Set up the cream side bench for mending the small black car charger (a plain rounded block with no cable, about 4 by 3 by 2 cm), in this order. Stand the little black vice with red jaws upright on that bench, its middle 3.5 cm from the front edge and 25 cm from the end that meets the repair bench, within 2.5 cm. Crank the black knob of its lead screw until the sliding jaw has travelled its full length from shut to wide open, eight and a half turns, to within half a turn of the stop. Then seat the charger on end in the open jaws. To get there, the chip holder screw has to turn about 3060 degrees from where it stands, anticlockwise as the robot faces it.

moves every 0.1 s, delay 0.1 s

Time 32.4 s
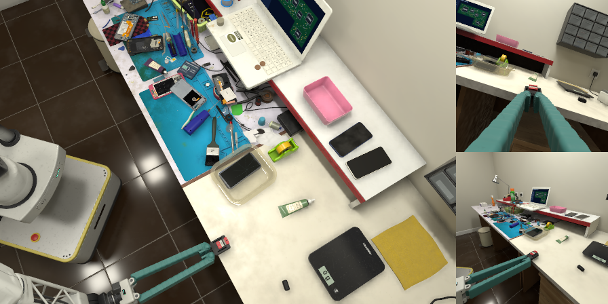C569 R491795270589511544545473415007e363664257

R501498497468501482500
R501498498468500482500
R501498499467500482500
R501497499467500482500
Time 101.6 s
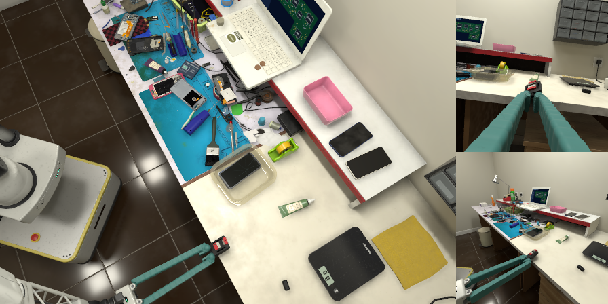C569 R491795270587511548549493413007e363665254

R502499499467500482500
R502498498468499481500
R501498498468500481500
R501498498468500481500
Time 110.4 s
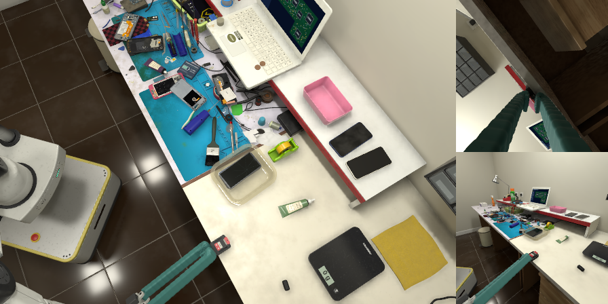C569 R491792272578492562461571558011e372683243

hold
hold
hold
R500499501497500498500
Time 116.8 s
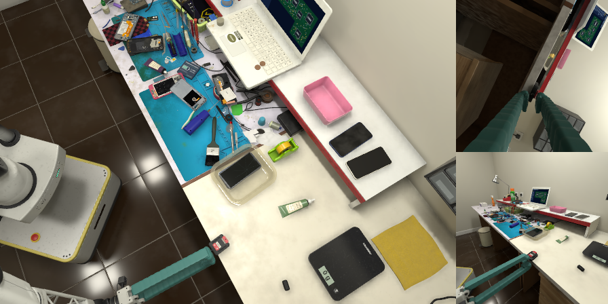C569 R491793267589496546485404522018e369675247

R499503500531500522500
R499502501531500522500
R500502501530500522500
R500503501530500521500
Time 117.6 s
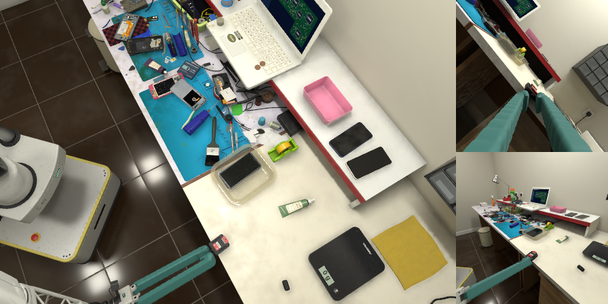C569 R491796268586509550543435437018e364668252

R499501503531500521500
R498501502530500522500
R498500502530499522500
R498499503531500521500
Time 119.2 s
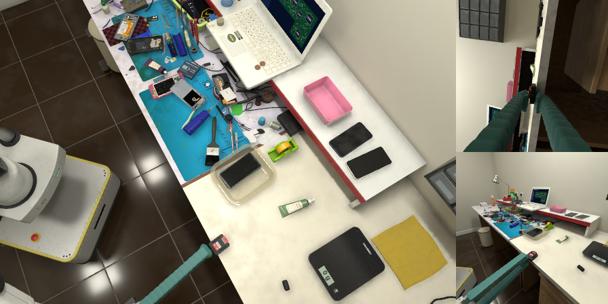C569 R488793271575500567495600506018e369679243

R501497500533499523500
R501496499529500519500
R503498500521500514500
R504500502511500507500
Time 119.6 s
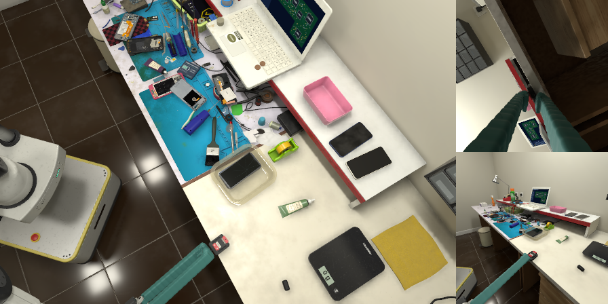C569 R489792271576493565464579550018e371683241

R504499503
R503500502
R502500502500500500500
hold
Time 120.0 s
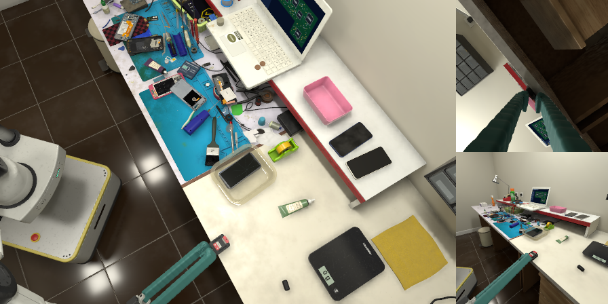C569 R490792272576491564459571558018e373684242

hold
hold
R500500500500500500482
hold
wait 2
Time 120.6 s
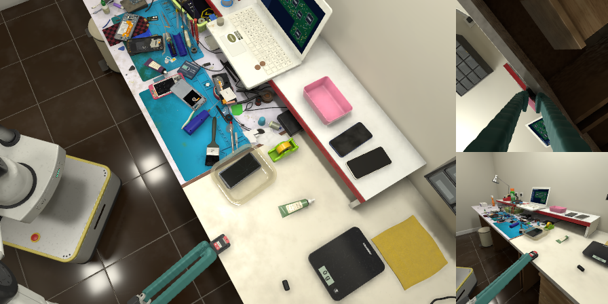C569 R491792272576491564459571558017e373684242

hold
hold
hold
hold
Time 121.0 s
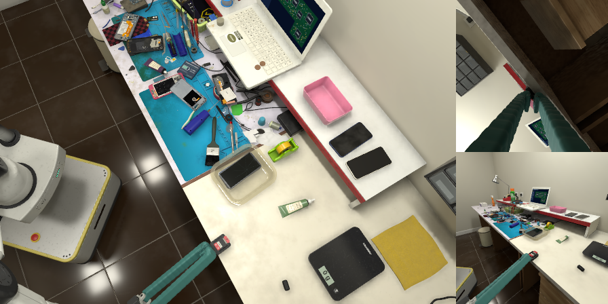C569 R491792272576491564459571558007e373684242

R500499500496500497500
R499499501487500491500
R499500501478500485500
R499501501471500479500
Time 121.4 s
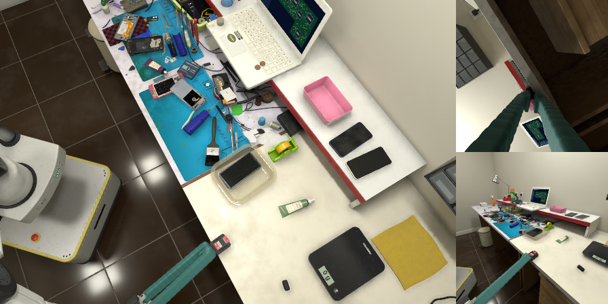C569 R490792272575493565466581548007e373683242

R499502501467500476500
R499502500465500476500
R500502500465500476500
R500503500465500475500
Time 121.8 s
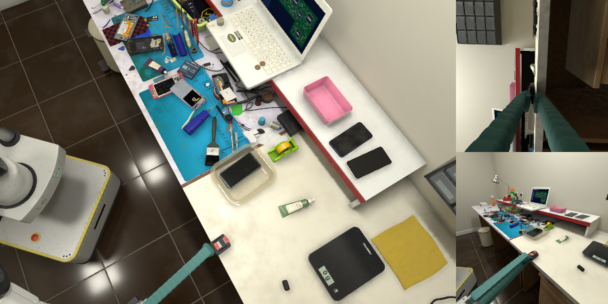C569 R490793272574500567499600501007e371680244

R500504500465500475500
R500503499466501476500
R501502498467501477500
R501502498467500477500
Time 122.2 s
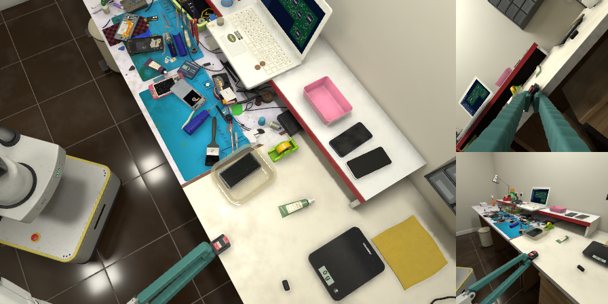C569 R490794272575506565534581453007e368675246

R501502498468500478500
R501501498469500478500
R501501498469500479500
R502502497469500479500
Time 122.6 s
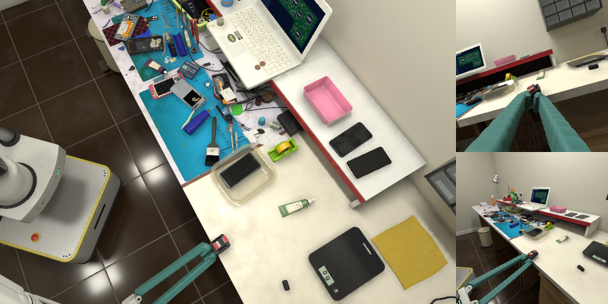C569 R491795271579510561554536424007e366671249

R502502497469500479500
R502501497469501478500
R501499498469500478500
R501499498470500479500
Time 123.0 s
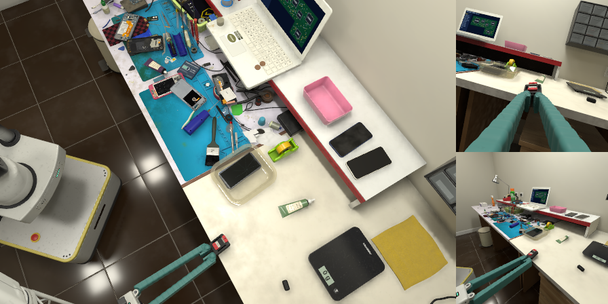C569 R491795270582512555556480420007e364668252

R502499498470500479500
R502498498470500478500
R501498498470500478500
R500497498470500478500
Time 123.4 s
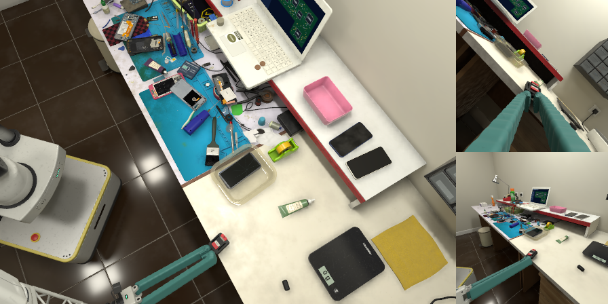C569 R492795269586509551542431441007e364667253

R500497498470500478500
R500497499470500478500
R501497500470500477500
R500496500470500477500
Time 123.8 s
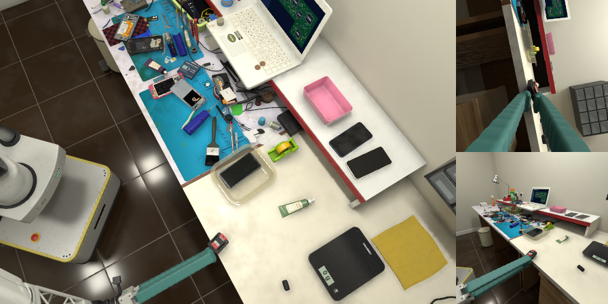C569 R492793268588504548514403481007e366670251

R500497500470500478500
R499497500469499478500
R499497501469499477500
R499497501469500477500
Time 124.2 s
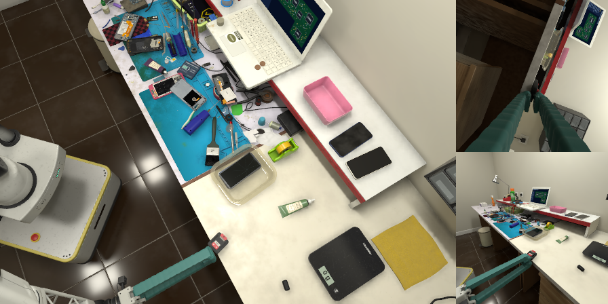C569 R492792268588497548482405527007e368674249

R499498501468500476500
R499497501467500476500
R498498501467500476500
R498499502467500476500
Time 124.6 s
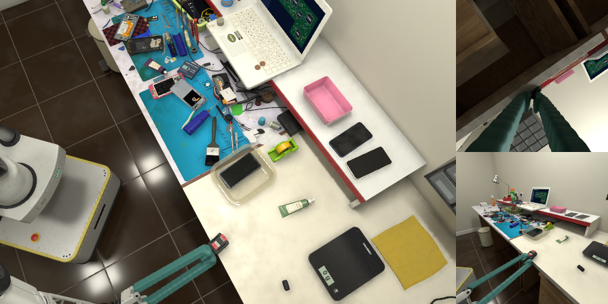C569 R492791269585490551454440565007e371679245

R498500502467500477500
R498500502471500479500
R499500502477500484500
R499501501488500491500
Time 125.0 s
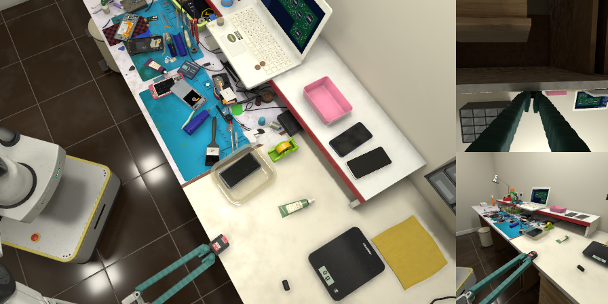C569 R491791270582488557442492581007e372683242

R499501500
R500501500
hold
hold
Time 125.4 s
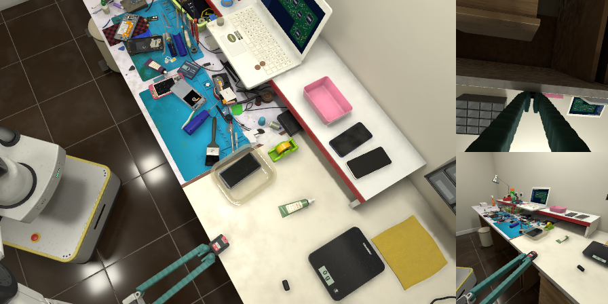C569 R491791270581488557442500582007e373684242

R500500500499500500511
hold
hold
hold
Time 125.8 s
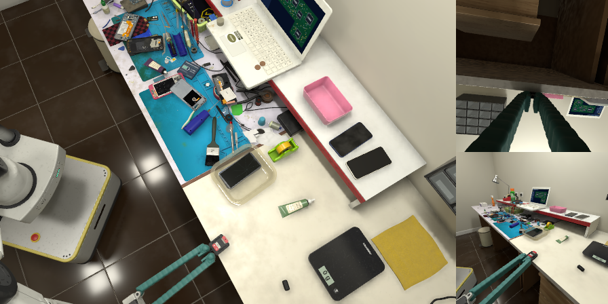C569 R491791270581488557442501582008e373684242

hold
hold
hold
R499500499507500505500
R499500497516500511500
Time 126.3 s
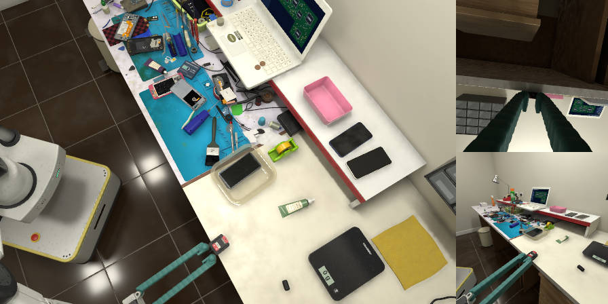C569 R491791270581488557442501582018e373684242

R499500497524500517500
R500501497530500522500
R501501497533500524500
R502501498533499524500
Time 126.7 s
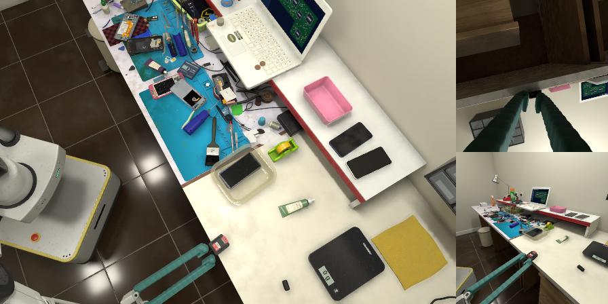C569 R490792269584489553447460575018e372682243

R501502499532500523500
R501502498532500523500
R501502499532500523500
R501503499531500523500
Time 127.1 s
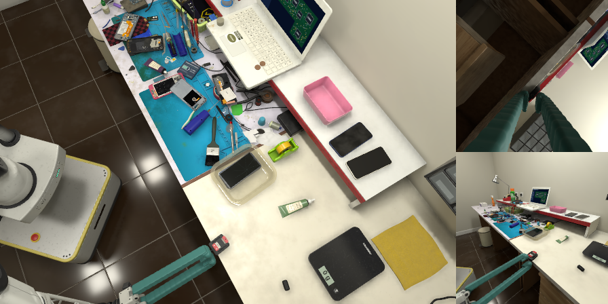C569 R491792268587493549469415543018e370678245

R500503500530500523500
R500503500530499523500
R500503500530499523500
R500503500530500523500
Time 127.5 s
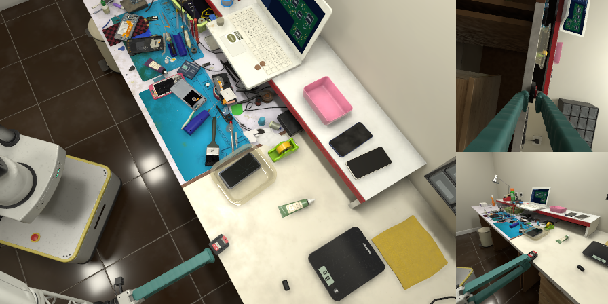C569 R491794268587500548501400498018e367673248

R499502501530500523500
R499502501530500522500
R499503501529500522500
R499502502529500523500
